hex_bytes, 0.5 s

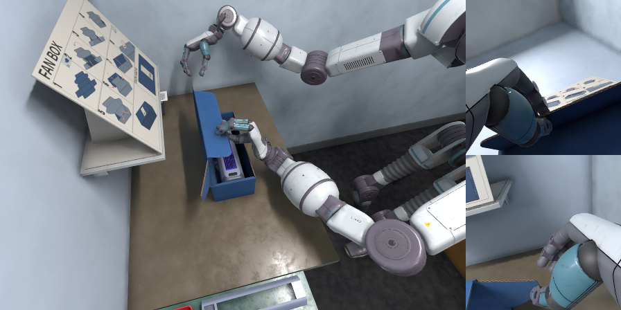R -173 584 902, -8 71 -70, -99 1 13, 34, tips 21 31 153, 30 85 155, 6 85 155. L -56 599 565, -100 -10 0, -10 99 -2, 0, tips 22 -51 152, 29 -68 151, 7 -69 155. Base. Camera 846, -2 79 61, 100 3 0

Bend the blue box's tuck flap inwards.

800800800800800800B6C8008008008008008008008008007EC89B8518F380283FFFF8008008007FA7F1814800800800800800800
